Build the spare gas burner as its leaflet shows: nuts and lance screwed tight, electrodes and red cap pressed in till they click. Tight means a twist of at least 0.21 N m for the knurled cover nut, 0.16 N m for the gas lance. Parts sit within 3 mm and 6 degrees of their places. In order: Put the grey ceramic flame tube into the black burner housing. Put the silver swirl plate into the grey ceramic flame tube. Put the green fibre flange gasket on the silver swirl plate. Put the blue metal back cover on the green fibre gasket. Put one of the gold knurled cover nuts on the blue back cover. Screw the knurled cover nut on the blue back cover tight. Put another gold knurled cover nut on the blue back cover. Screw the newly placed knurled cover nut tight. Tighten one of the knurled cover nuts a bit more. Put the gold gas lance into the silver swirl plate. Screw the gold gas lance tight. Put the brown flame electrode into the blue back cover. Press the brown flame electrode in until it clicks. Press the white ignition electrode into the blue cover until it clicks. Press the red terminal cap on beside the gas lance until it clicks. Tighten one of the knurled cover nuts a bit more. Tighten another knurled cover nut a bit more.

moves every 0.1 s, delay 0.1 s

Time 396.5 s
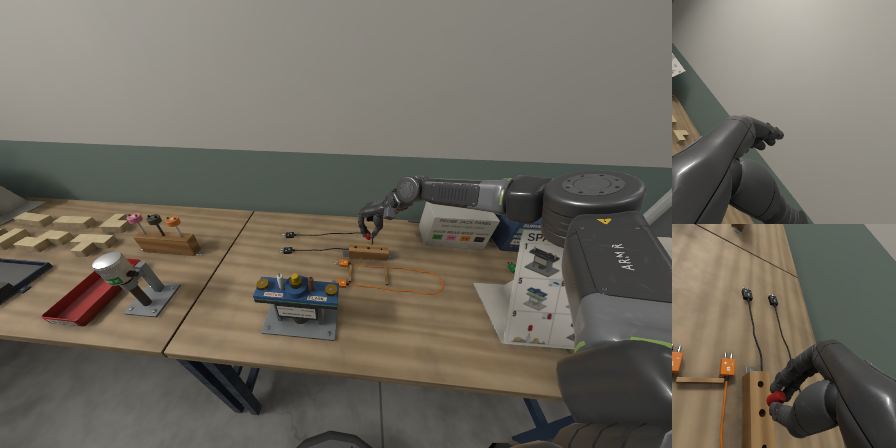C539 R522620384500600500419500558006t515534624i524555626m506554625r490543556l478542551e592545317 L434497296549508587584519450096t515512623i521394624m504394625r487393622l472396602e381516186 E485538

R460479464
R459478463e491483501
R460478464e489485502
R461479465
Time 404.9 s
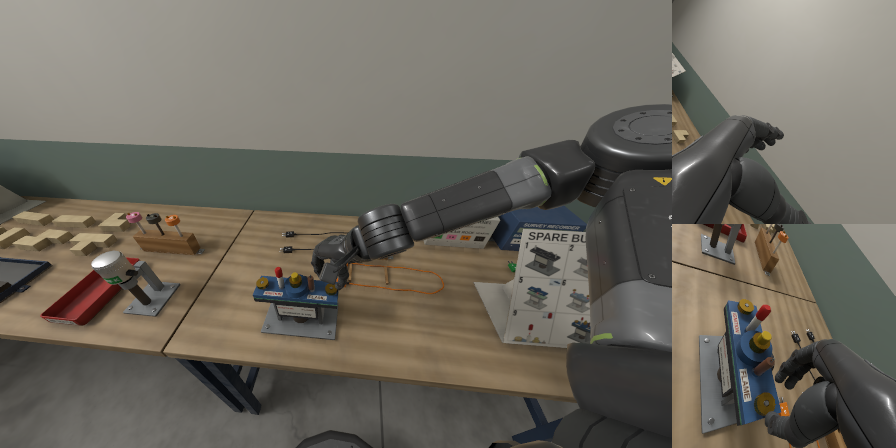C540 R497608330500600500429500570035t515522624i523571626m506572625r491540566l479539560e588530315 L434496296549508587584519450096t515512623i521394624m504394625r487393622l472396602e381515185 E485538

R500501500
hold
hold
hold
hold
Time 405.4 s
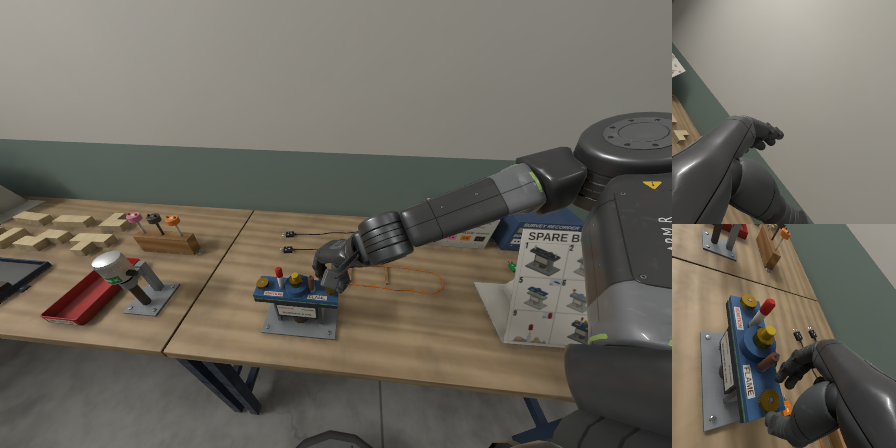C540 R497609330500600500428500570035t515522624i523571626m506572625r491540566l479539560e588530315 L434496296549508587584519450096t515512623i521394624m504394625r487393622l472396602e381515186 E485538

R499500501
hold
hold
hold
R501506501
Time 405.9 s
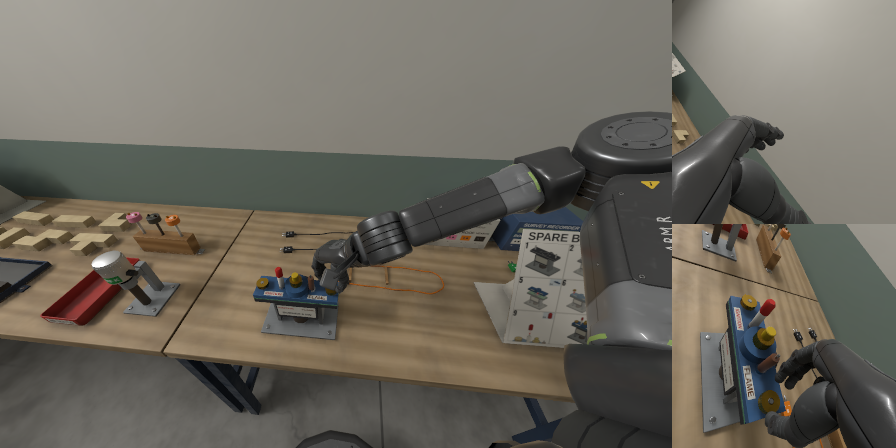C540 R497609330500600500428500570035t515522624i523571626m506572625r491540566l479539560e588530316 L434496296549508587584519450096t515512623i521394624m504394625r487393622l472396602e381515186 E485538

R501511501500501500500
R501514500
R500513500
R500508500
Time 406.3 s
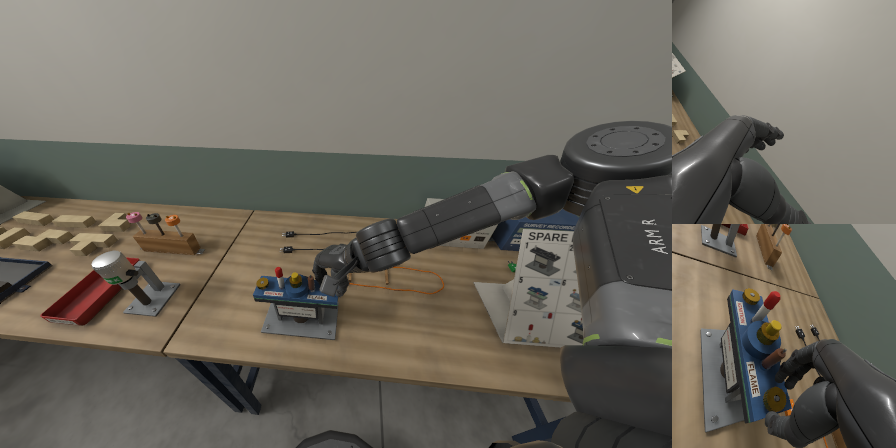C540 R497613330500600500429500571035t515522624i523571626m506572625r491540566l479539560e587533317 L434496296549508587584519450096t515512623i521394624m504394625r487393622l472396602e381515186 E485538

R500503501
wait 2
Rt500502500i500497500m500497500
Rt500508500i500491500m500491500
Rt500504500i500497500m500497500
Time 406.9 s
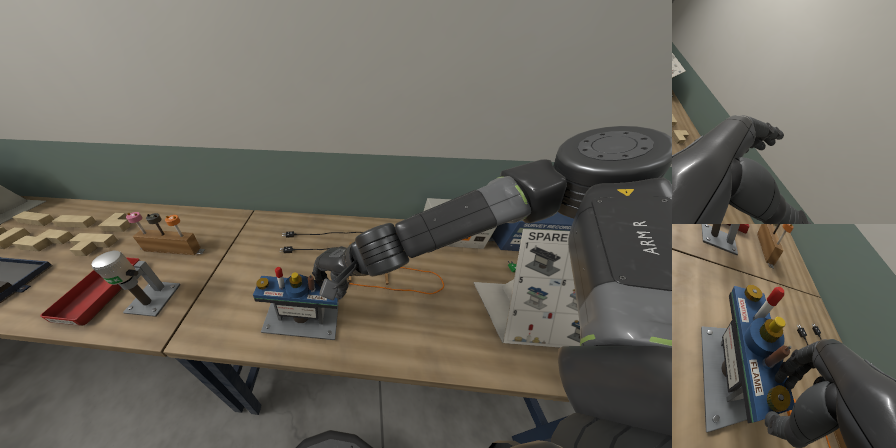C540 R497615330500600500429500570034t515522624i523571626m506571625r491540566l479539560e587534318 L434496296549508587584519450096t515512623i521394624m504394625r487393622l472396602e381515186 E485538

Rt500510498i500495498m500495498r500500499l500500499
Rt502521494i499491497m500492496r500500497l500500498
Rt503533487i498484495m499485494l501500497
R500499501500501500500t504533486i498484495m499486494r500500497
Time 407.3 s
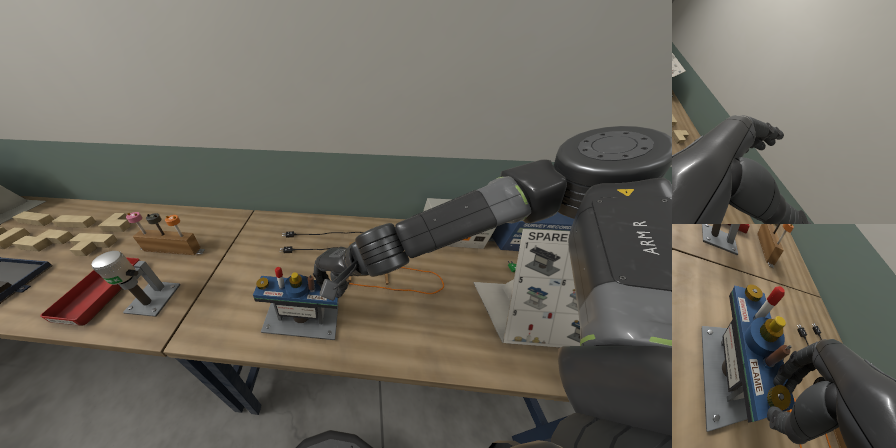C540 R497615330500600500429500570021t515529624i524564625m506564624r491540564l479539558e587534318 L434496296549508587584519450096t515512623i521394624m504394625r487393622l472396602e381515186 E485538

R500499501500505500500t504534486i498483494m499485494r499500497l501501497
R500499502500509500500e493499503
R500499502500514500500r500500497l500500498
R500499501500518500500r500501497l500500498
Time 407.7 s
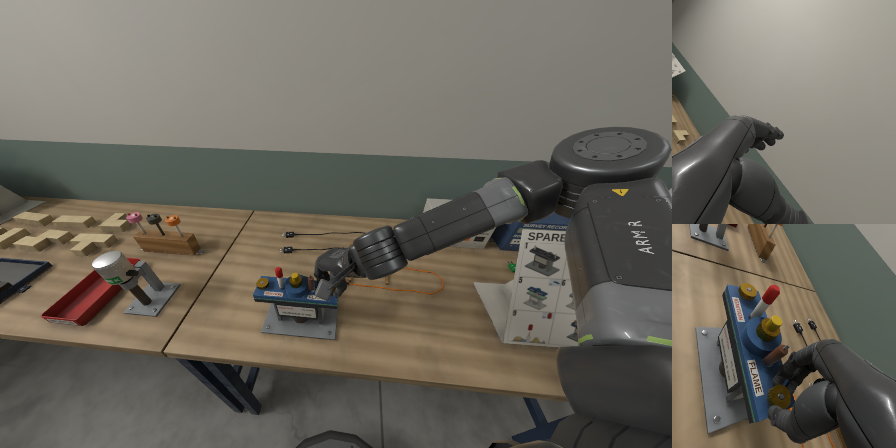C539 R497615330500600500436500577019t515529624i525564625m505563624r490540561l479540555e586535318 L434496296549508587584519450096t515512623i521394624m504394625r487393622l472396602e381516186 E485538

R500499501500517500500
R500500502500513500500r500501497l500501498
R500499502500507500500
R500499501500503500500
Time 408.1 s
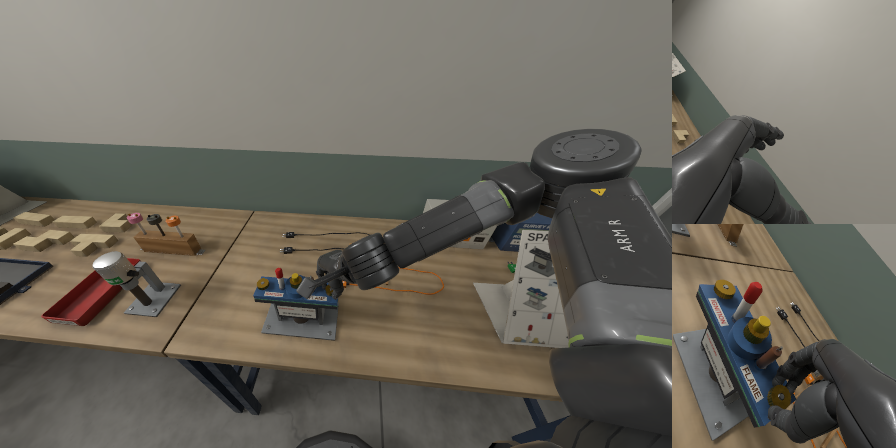C539 R497615330500600500454500589019t515529624i525563625m505563624r490541557l479540552e581536321 L433496296549508587584519450096t515512623i521394624m504394625r487393622l472396602e381516186 E485538

Rt504533486r499501499l500501499
hold
R500499502500501500500
R500499502500506500500t505532486m500486494r500501499l500501499e492495501
R500499502500511500500
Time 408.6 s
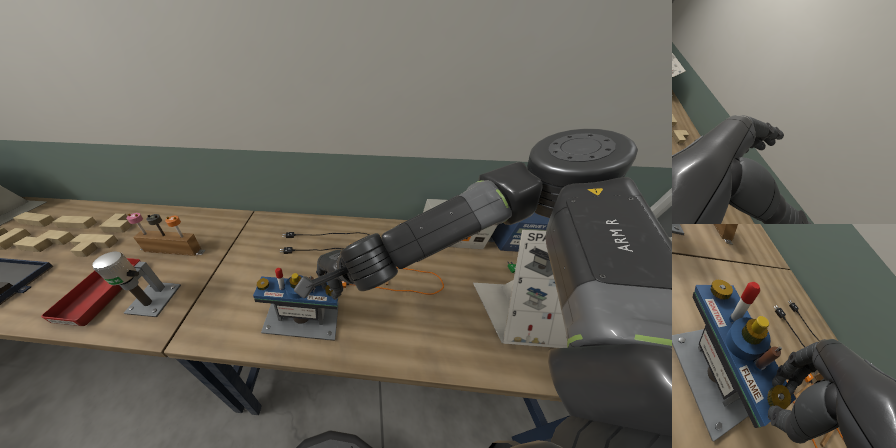C539 R497615330500600500455500589019t515529624i525563625m505563624r490542557l478541552e580536321 L433496296549508587584519450096t515512623i521394624m504394625r487393622l472396602e381516186 E485538

R500499501500514500500
R500499501500514500500
R500500502500509500500
hold
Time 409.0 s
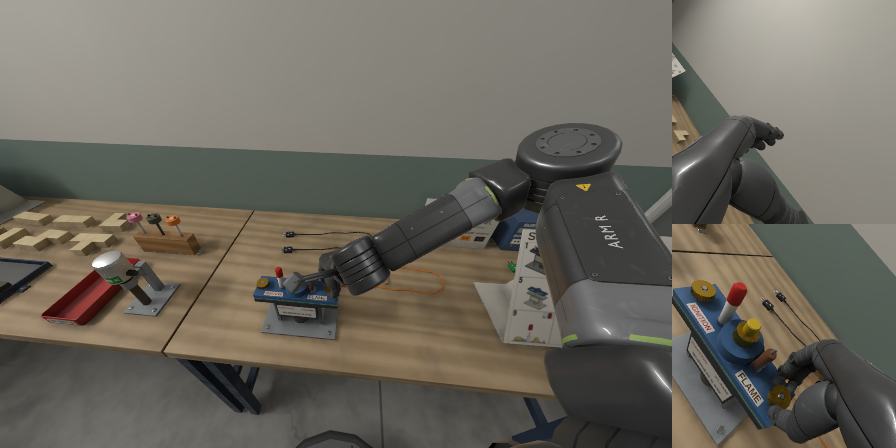C539 R497615329500600500471500596019t515529624i525563625m505564624r490543556l478542551e576535322 L434496296549508587584519450096t515512623i521394624m504394625r487393622l472396602e381515186 E485538

hold
hold
R500499502500506500500
R500499502500512500500
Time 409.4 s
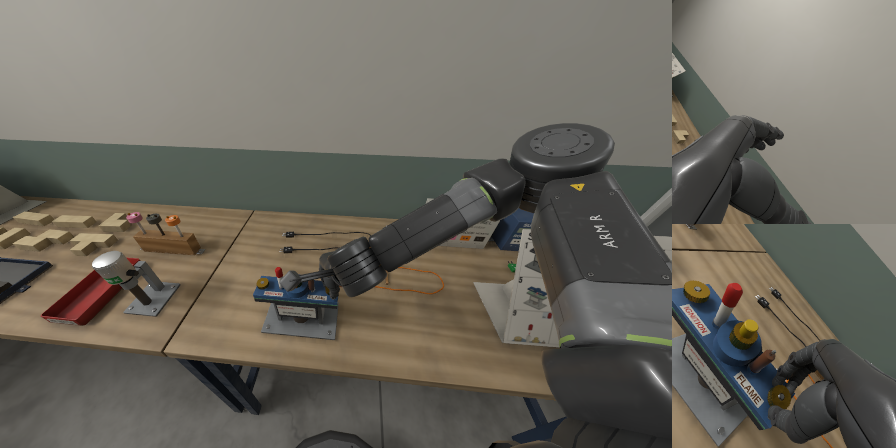C539 R497615330500600500474500597019t515529624i525563625m505563624r490543556l478542551e574535323 L434496296549508587584519450096t515512623i521394624m504394625r487393622l472396602e381515186 E485538

R500499502500515500500
R500499502500514500500
R501499501500509500500
hold
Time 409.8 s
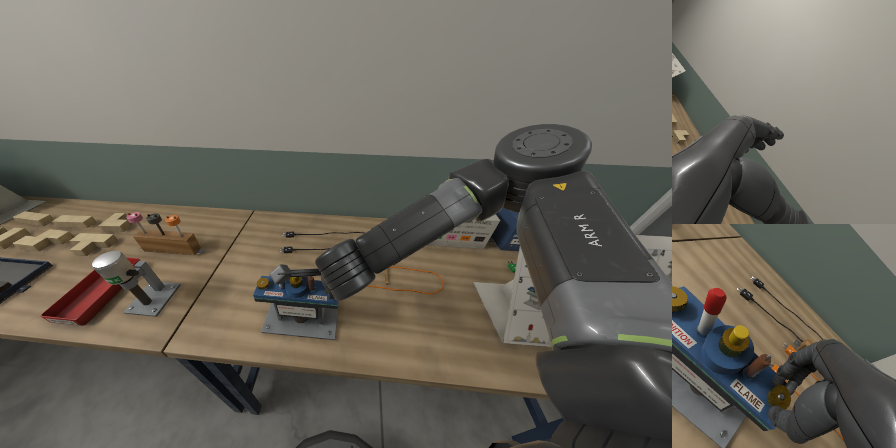C539 R497615329500600500494500600019t514529624i525563625m505564625r490543556l478542551e569536324 L434496296549508587584519450096t515512623i521394624m504394625r487393622l472396602e382515186 E485538

hold
Rt506531487i496485495m501486494
R501499502500501500500
R501499502500506500500
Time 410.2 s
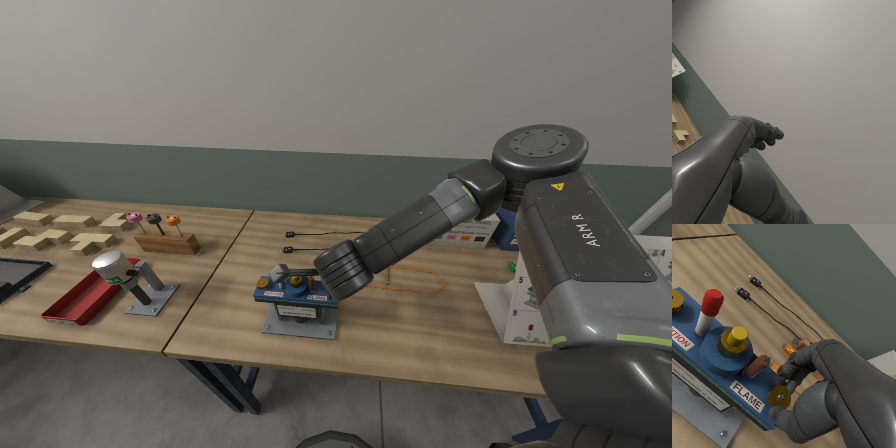C539 R497615330500600500495500600020t515529624i523564625m506564625r490543556l478542551e569536324 L434496296549508587584519450096t515512623i521394624m504394625r487393622l472396602e382515186 E485538

R500500501500511500500e487498502
R500500501500514500500m499487494
R501499501500514500500t505530488
R501500501500510500500i498485495
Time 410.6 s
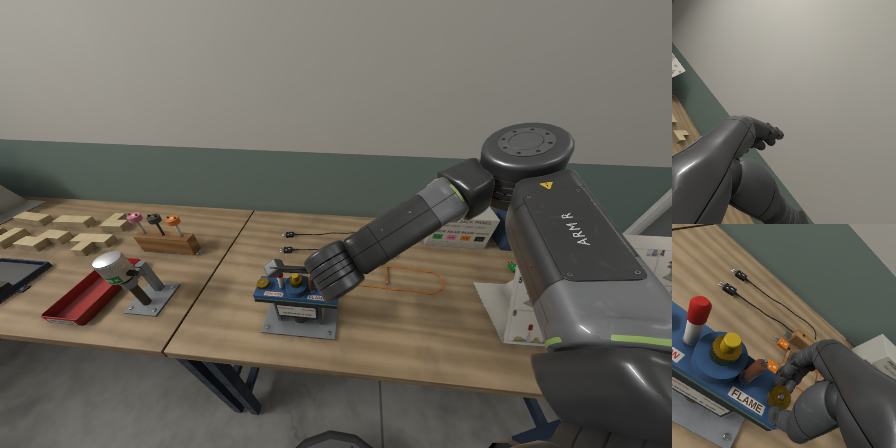C539 R497615330500600500512500599020t514529624i523564625m507564625r490543556l478542551e564536325 L434496296549508587584519450096t515512623i521394624m504394625r487393622l472396602e382515186 E485538

Rt506530488
hold
hold
R501500502499506500500
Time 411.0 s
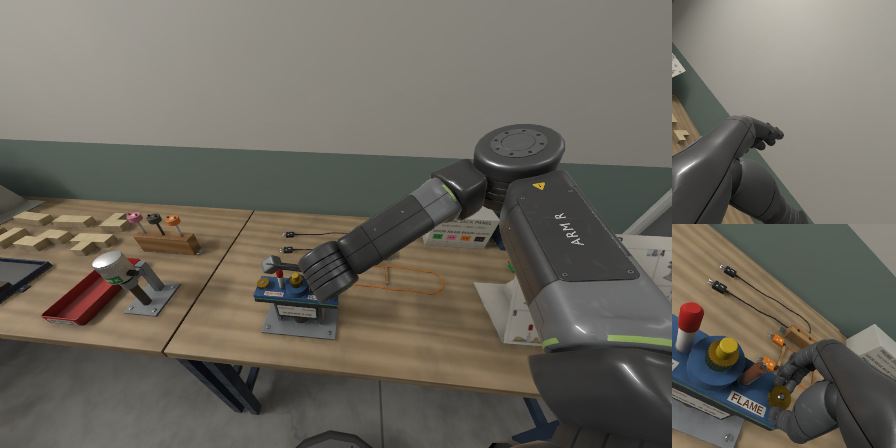C539 R497615330500600501515499599020t514529624i524563625m506564625r490543556l478542551e563536326 L434496296549508587584519450096t515512623i521394624m504394625r487393622l472396602e382515186 E485538

R501500502499512500500
R501499501500514500500t507529489m499487495
R501499501500514500500
R501500501500509500500
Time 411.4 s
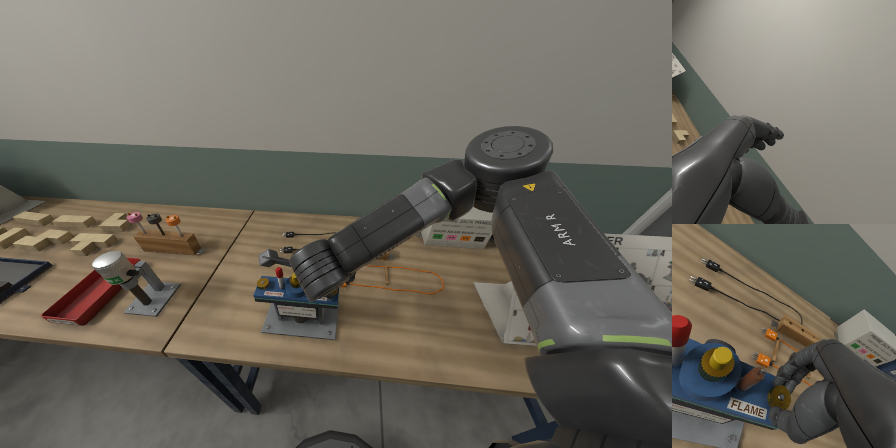C539 R497615330500600500532500595020t513529624i524563625m506564625r490543556l478542551e559537326 L434496296549508587584519450096t515512623i521394624m504394625r487393622l472396602e382515186 E485538

hold
hold
R502500500500490500500t504522493i498491497m500490496e506495498
R502500500500478500500t500507498i499497499m500497499
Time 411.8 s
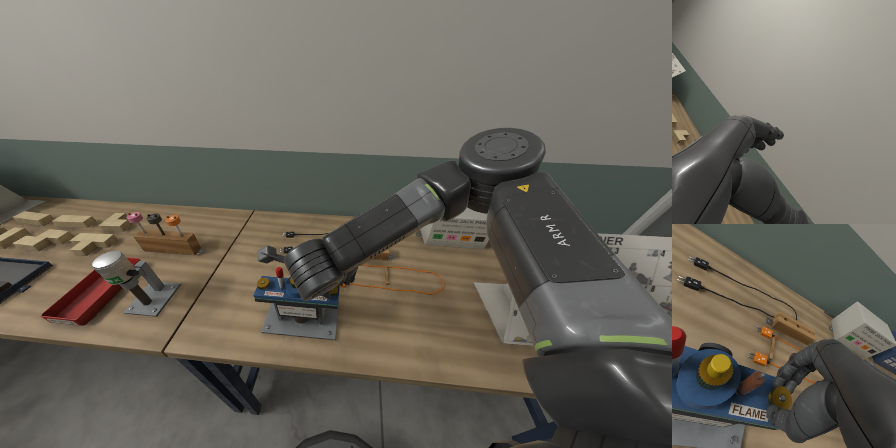C539 R497615330500600500534500594019t517529624i524562625m506564625r490543556l478542551e558538326 L434496296549508587584519450096t515512623i521394624m504394625r487393622l472396602e382515186 E485538

R502500501499465500500t497499500i500501500m500501500
R502500501499457500500t496498500i500501500m500502500e542496491
R502500501500452500500t495498500i500502500m500503500
R501499500500453500500t499508499i500498500m500498500r500498510l501497509e546498486
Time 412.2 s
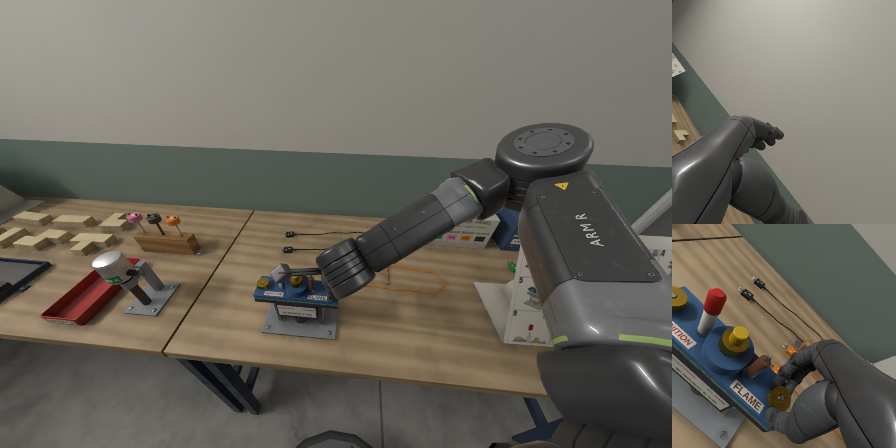C540 R497615330500600500474500597025t516525624i523565625m506566625r490543556l478542551e575535323 L434496296549508587584519450096t515512623i521394624m504394625r487393622l472396602e382515186 E485538

R501499500500459500500t502522494i499491498m500491497r500498508l501497507
R501499501500469501500t503534488i498484495m500484494r500499504l501499503
R500500501500483501500t502536485i497481493m500484493r500500497l501501498
R500499501t500532487m500486494r500500497
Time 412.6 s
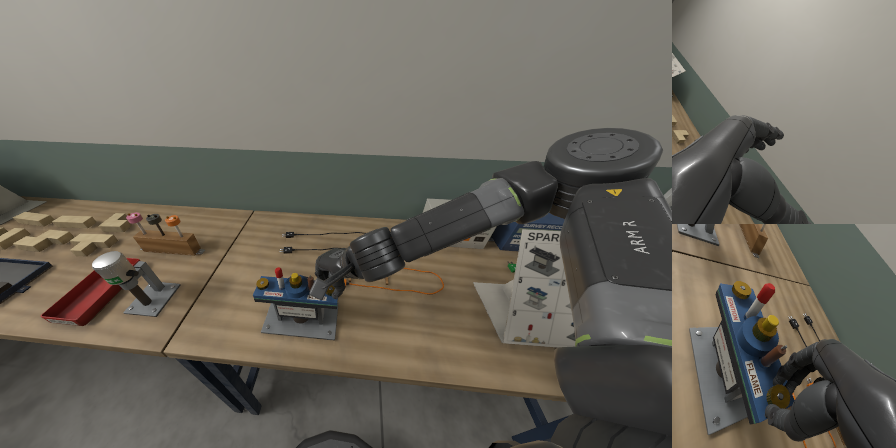C539 R497615330500600500436500577019t519529624i524564625m506563624r490541563l479540557e585535319 L434496296549508587584519450096t515512623i521394624m504394625r487393622l472396602e381515186 E485538

Rt499535484i497480492m499486493r500500497l500500498
Rt498534485i498481493m499486494r500501497l500500498
Rt497532486i498482493m500487494l500500498
R500500501500504500500t497530488i498482494m501488495r500501497l500501498
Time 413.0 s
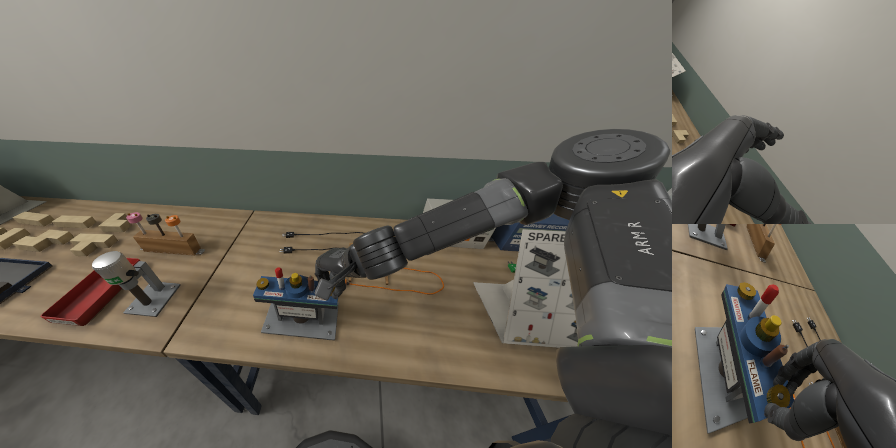C539 R497615330500600500434500575019t519530624i523564625m505562624r490541558l479540553e586535318 L434496296549508587584519450096t515512623i521394624m504394625r487393622l472396602e381515186 E485538

R500500501500509500500t496529488i498483494m501489495l500501498e492498503
R499500501500515500500t496528489i498484495r500501498
R500500501500518500500t496526490i498485495m500489496l500501499
R500500501500516500500i498486495r500501499
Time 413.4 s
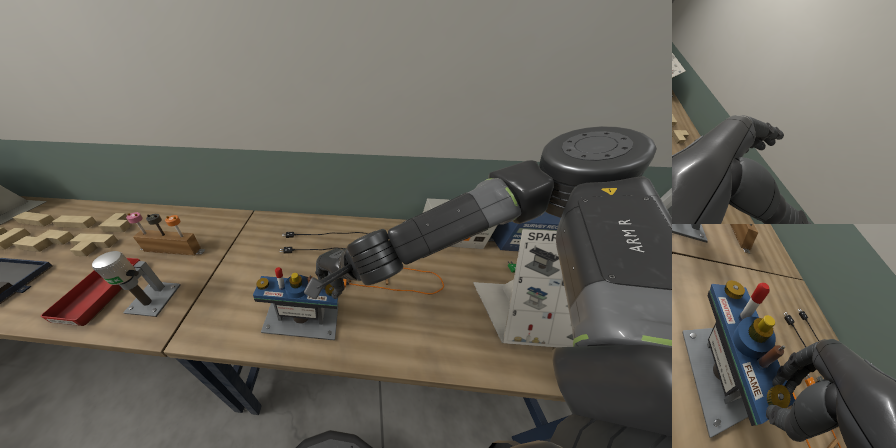C539 R497615330500600500447500585019t516529624i524563625m506563625r490542556l478541551e583535320 L434496296549508587584519450096t515512623i521394624m504394625r487393622l472396602e381515186 E485538

R500500502500512500500t500525491i498487496m500489496
R501500502500507500500t502524491i498488496
R501500502500503500500t503524492i498489497
Rt503524492i498490496m499490495
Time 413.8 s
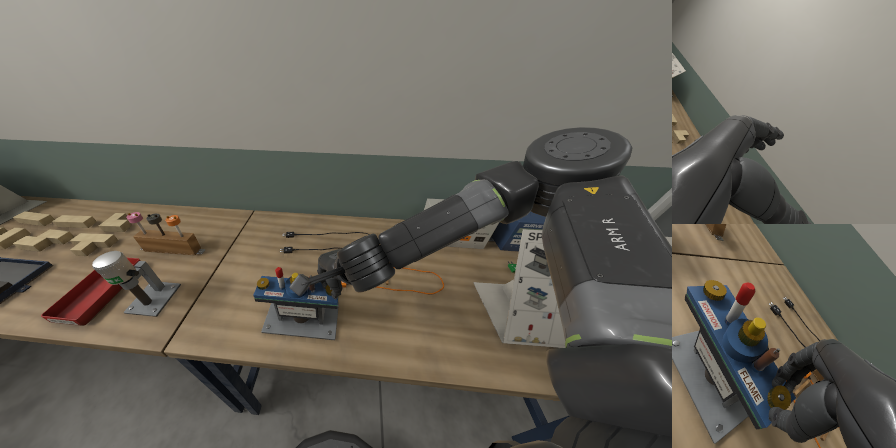C539 R497615330500600500461500592020t513529624i524562625m507564625r490543556l478542551e579536322 L434496296549508587584519450096t515512623i521394624m504394625r487393622l472396602e382515186 E485538

hold
R501500501500501500500
R501499501500506500500t505526491i497489496m499489496
R501499502500511500500t505529489i497487496m499487495e489497503
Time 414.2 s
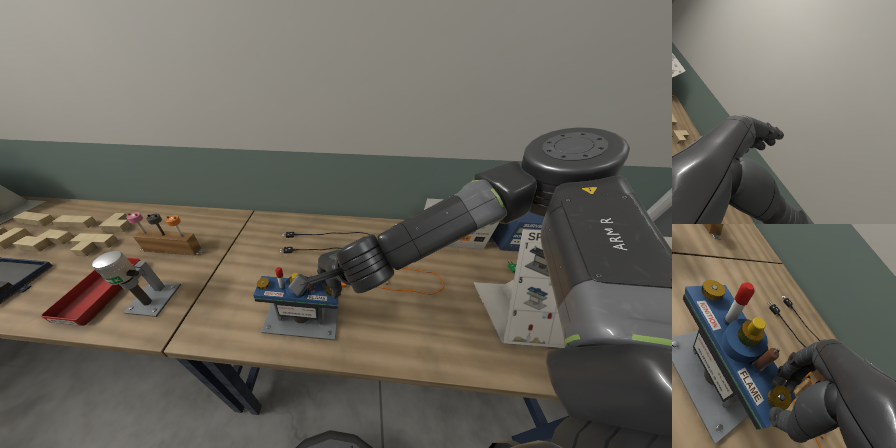C539 R497615330500600500464500593020t513529624i524563625m506564625r490543556l478542551e578536322 L434496296549508587584519450096t515512623i521394624m504394625r487393622l472396602e381515186 E485538

R501500502500514500500t506531488i497486495m500486494
R502499502500514500500t507531488
R502499502500509500500t509531488
Rt510530488
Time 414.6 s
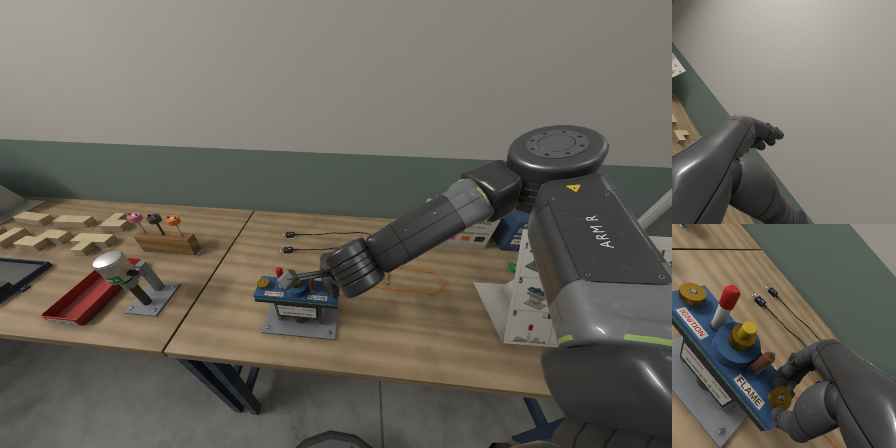C539 R497615330500600500480500598019t510529624i524562625m507564625r490543556l478542551e574536323 L434496296549508587584519450096t515512623i521394624m504394625r487393622l472396602e382515186 E485538

Rt511529489
hold
R502499502500502500500t511528490i497488496m498487495
R502500501500506500500
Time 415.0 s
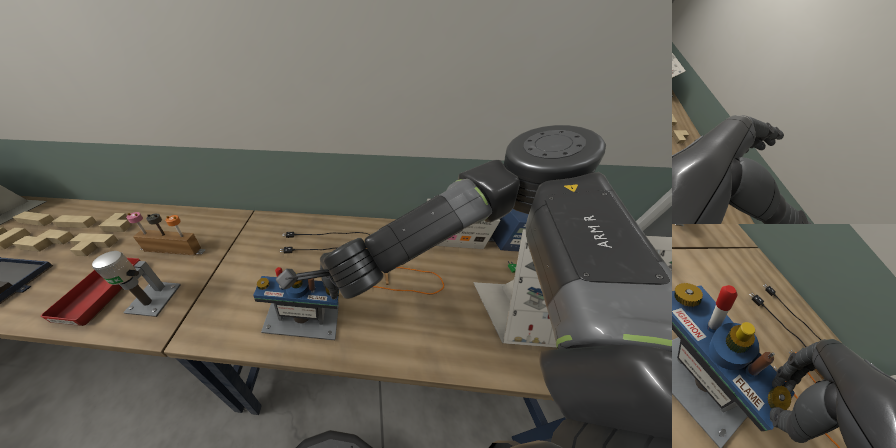C539 R497615330500600500481500598019t512529624i524562625m507564625r490543556l478542551e573536323 L434496296549508587584519450096t515512623i521394624m504394625r487393622l472396602e382515186 E485538

R502500501500511500500t511528490
R502499502500514499500t511527490
R502500502500513499500
R502500502500509500500e490497501
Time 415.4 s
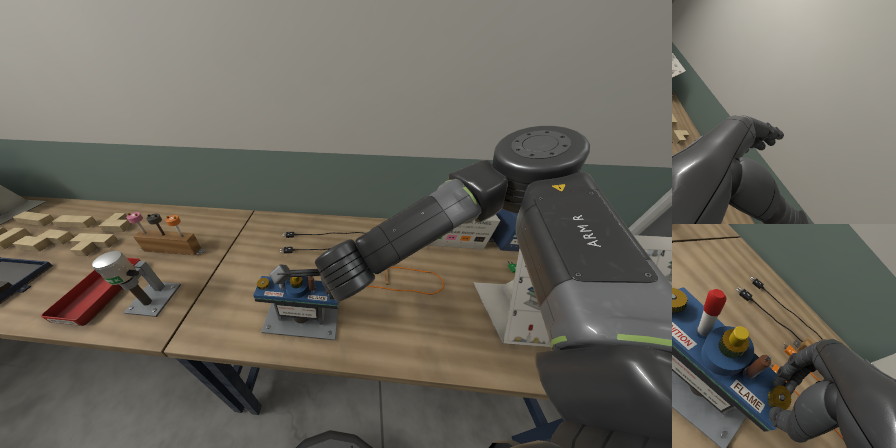C539 R497615330500600500494500600020t513529624i524562625m506564625r490543556l478542551e570536324 L434496296549508587584519450096t515512623i521394624m504394625r487393622l472396602e382515186 E485538

hold
hold
hold
R502499501500504500500t512527490m500488495
R502499501500507500500
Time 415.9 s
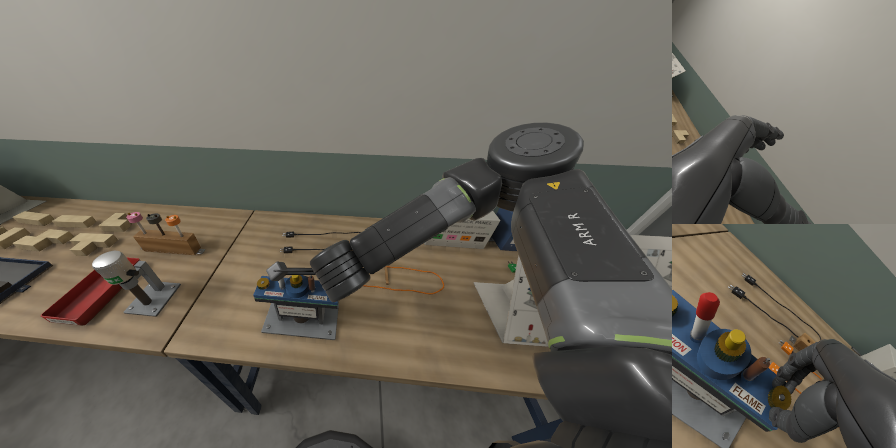C539 R497615330500600500499500600020t513529624i524562625m506564625r490543556l478542551e567535325 L434496296549508587584519450096t515512623i521394624m504394625r487393622l472396602e382515186 E485538

R502500502500508500500
R502500502500508500500
Rt513527490
hold
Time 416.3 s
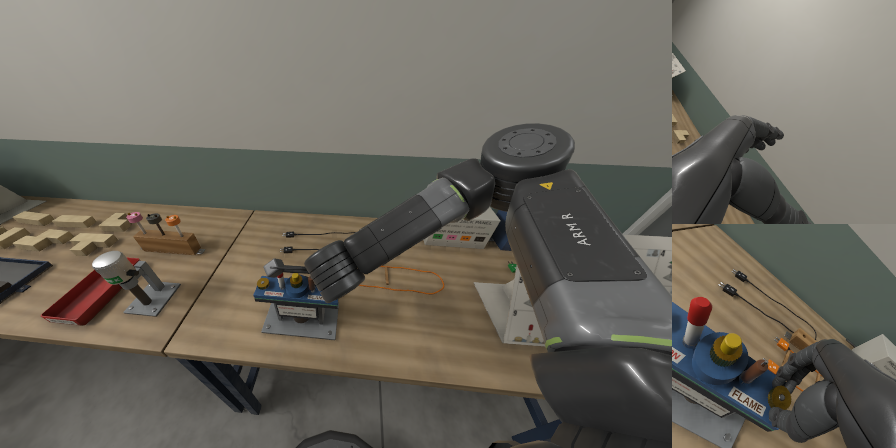C539 R497615330500600501509499600020t513529624i524562625m506564625r490543556l478542551e565536325 L434496296549508587584519450096t515512623i521394624m504394625r487393622l472396602e382515186 E485538

hold
R502499501t507514497i499494498m500494498
R501499501499500500500t499500500i500499500m500500501
Rt500499500i500501500m500501500
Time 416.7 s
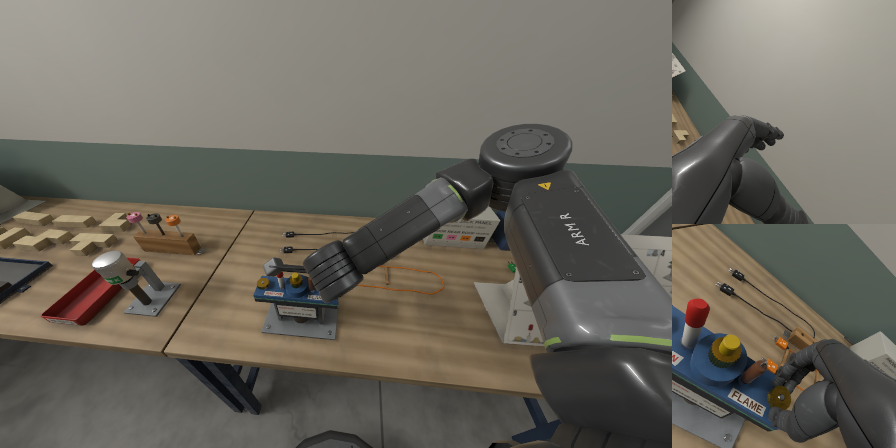C539 R497615330500600501509499600021t513528625i524563625m506565625r490543556l478542551e565536325 L434496296549508587584519450096t515512623i521394624m504394625r487393622l472396602e382515186 E485538

Rt500499500i499502500m500502500
Rt501499500i499503500
R501500500t501498500i500503500m500503500
Rt502495500i500506500m500505500r500500503l501498502
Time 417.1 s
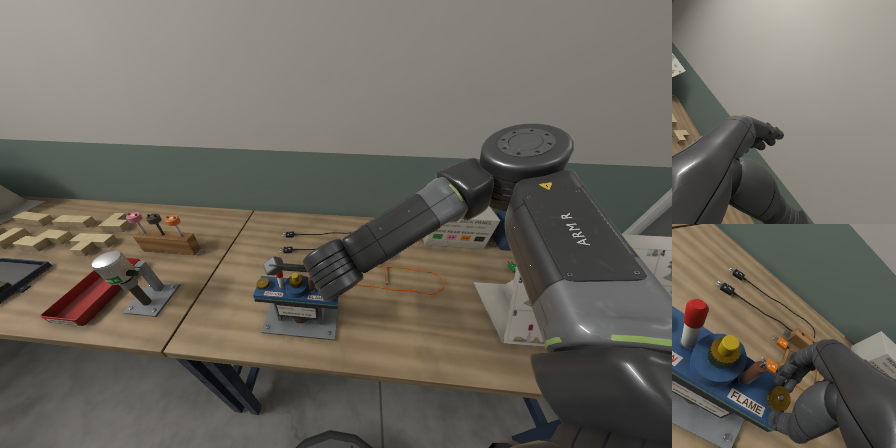C540 R497615330500600500509500600026t512525625i524566625m506567626r490543556l478542551e565536325 L434496296549508587584519450096t515512623i521394624m504394625r487393622l472396602e382515186 E485538

Rt502496500i500505500m500504500r500499504l500499503
Rt502498500r500498507l501498506
Rr500499504l500500504
R501496500500498500500t501501500r499500504l500499502
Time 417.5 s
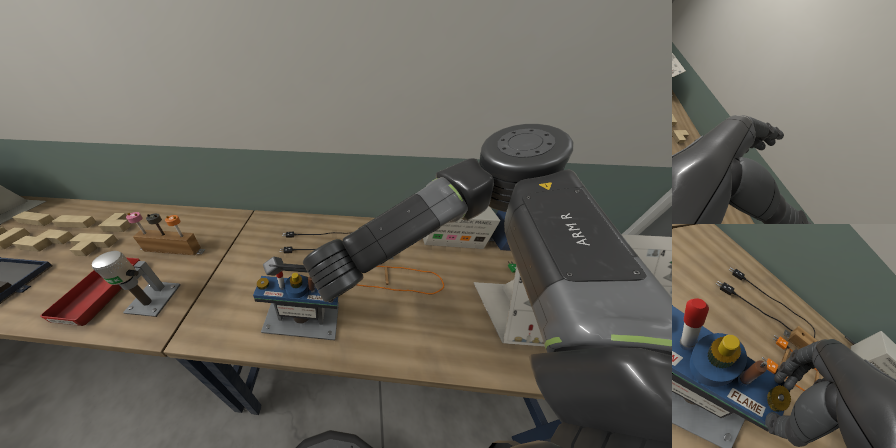C540 R497615330500600500509500600034t514522625i524571625m507571626r490541561l478540555e565536325 L434496296549508587584519450096t515512623i521394624m504394625r487393622l472396602e382515186 E485538

R501490500500496500500r500500502l500500502
R500482501500491500500r500500502
R499474501500486500500r500500502
R498471501500483500500t500499500i500501500m500501500r500500502l500500501
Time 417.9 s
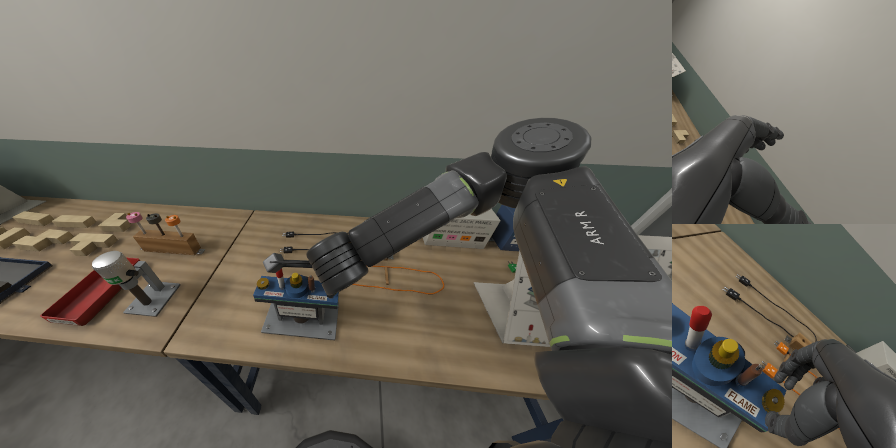C540 R497608330500600500497500600033t515522625i524571625m507571626r490541564l478540558e570532323 L434496296549508587584519450096t515512623i521394624m504394625r487393622l472396602e382515185 E485538

R497473501500481500500e520484489
R495477501500481500500r500499501l501500501
R493480501500481500500
R492484501500481500500l501499501
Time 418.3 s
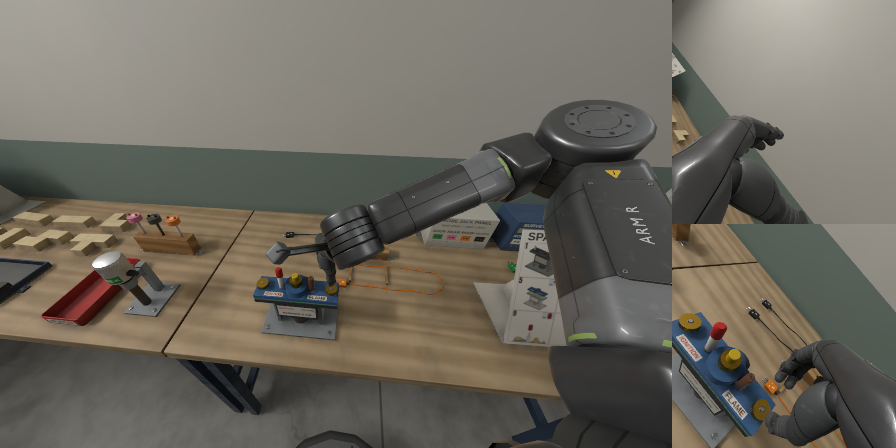C539 R494598330500600500470500595035t515522625i524572625m507572626r490540566l479540559e577527319 L434496296549508587584519450096t515512623i521394624m504394625r487393622l472396602e381515186 E485538

R492486501500480500500
R492487502500480501500
R491489502500481501500
R490491502500481500500
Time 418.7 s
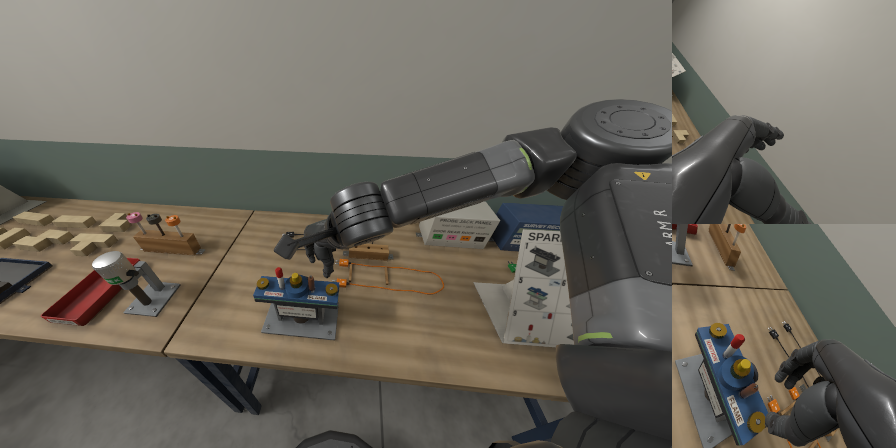C539 R491593330500600500444500583035t515522625i524572625m507572626r490540566l479539560e582527317 L434496296549508587584519450096t515512623i521394624m504394625r487393622l472396602e381515186 E485538

R490492502500481500500e504499498
R490493502500481500500e503498498
R489493502500481500500
R489495501500481500500
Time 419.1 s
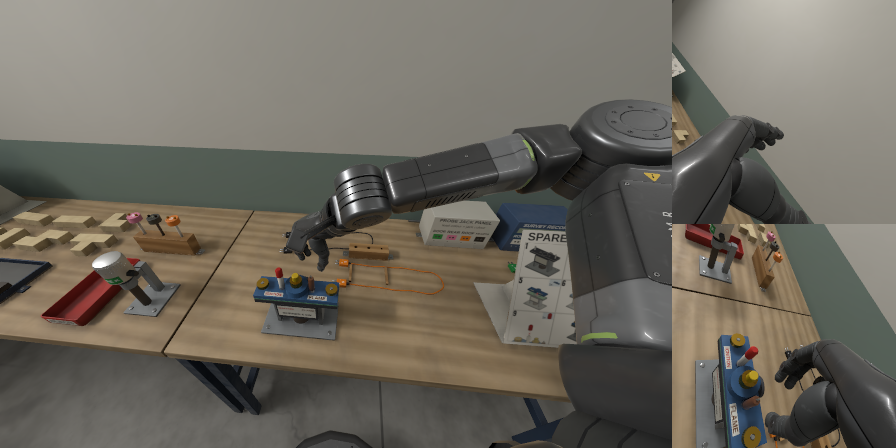C539 R486590331500600500424500565035t515522625i524572625m507572626r490540566l479539560e583527317 L434496296549508587584519450096t515512623i521394624m504394625r487393622l472396602e381515186 E485538

R489495502500480501500
R489496502500481500500
R489497502500481500500
R488498501500480500500
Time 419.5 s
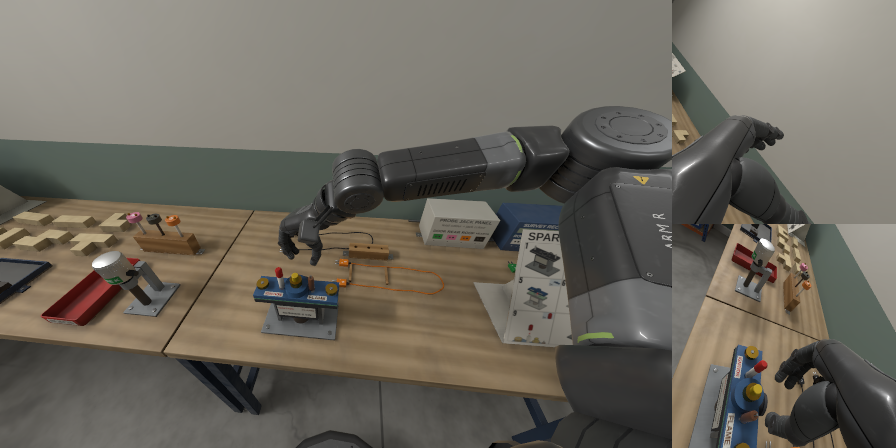C539 R482588331500600500410500544035t515522625i524572625m507572626r490540566l479539560e582529318 L434496296549508587584519450096t515512623i521394624m504394625r487393622l472396602e381515186 E485538

R488498502500480500500
R488498502500480500500
R488499502500481500500
R488499501500481500500
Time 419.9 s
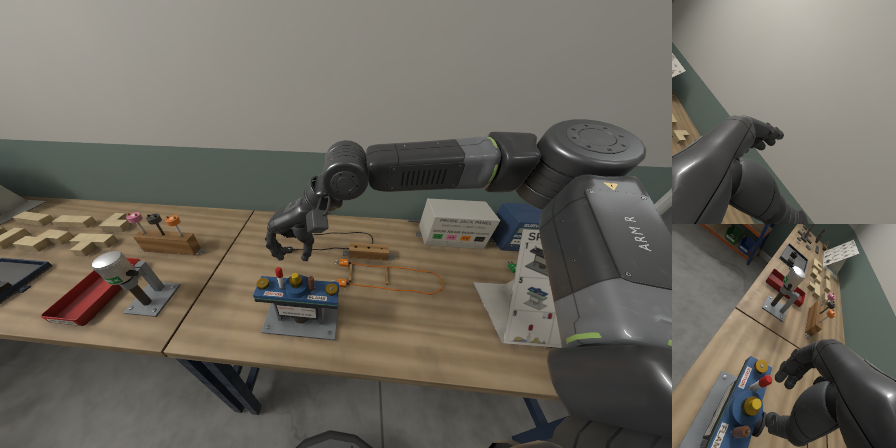C540 R476588332500600500401500514035t515522625i524572625m507572626r490540566l479539560e577535322 L434496296549508587584519450096t515512623i521394624m504394625r487393622l472396602e381515186 E485538

R488499501500480501500e486510507
R489500502500480501500e484511507
R489500502500481500500
R489501501500481500500
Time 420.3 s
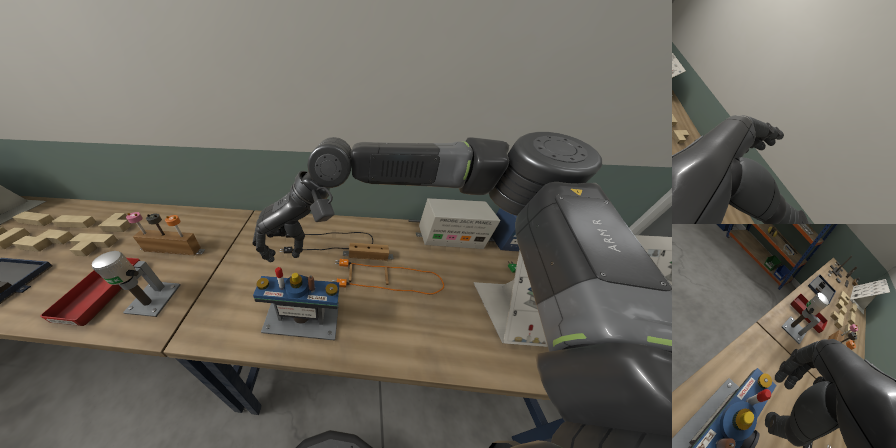C540 R471588332500600500401500485035t515522625i524572625m507572626r490540566l479539560e570539325 L434496296549508587584519450096t515512623i521394624m504394625r487393622l472396602e382515185 E485538

R489501501500480500500
R490502502500480500500
R490503502500481500500
R490504501500481500500
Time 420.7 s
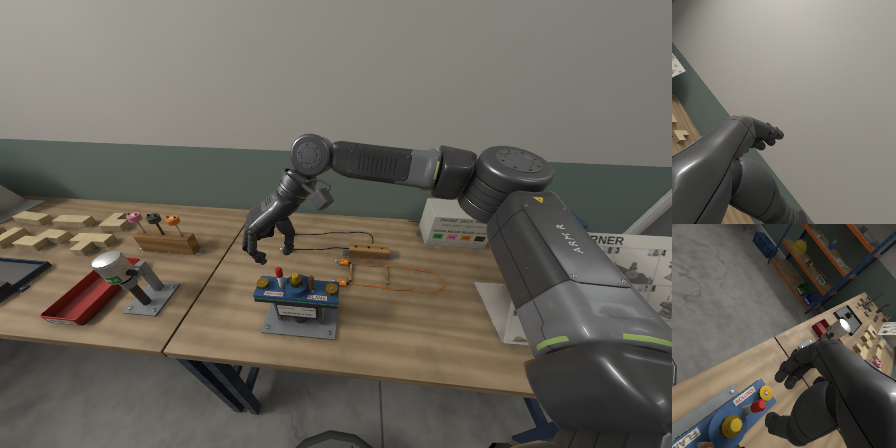C540 R466589332500600500409500458035t515522625i524572625m507572626r490540566l479539560e561545327 L434496296549508587584519450096t515512623i521394624m504394625r487393622l472396602e382515185 E485538

R490504501501481500500
R491504501501481500500e473506502
R492505501500481500500e475504500
R492506501500480500500
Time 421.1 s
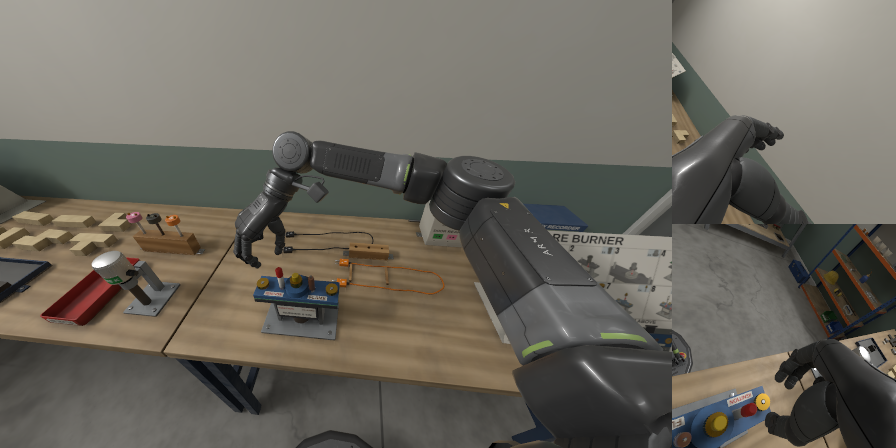C539 R462591333500600500424500435035t515522625i524572625m507572626r490540566l479539560e550549328 L434496296549508587584519450096t515512623i521394624m504394625r487393622l472396602e382515186 E485538

R492507501500481500500
R493509501500481500500
R494509501500481500500
R494511501500481500500
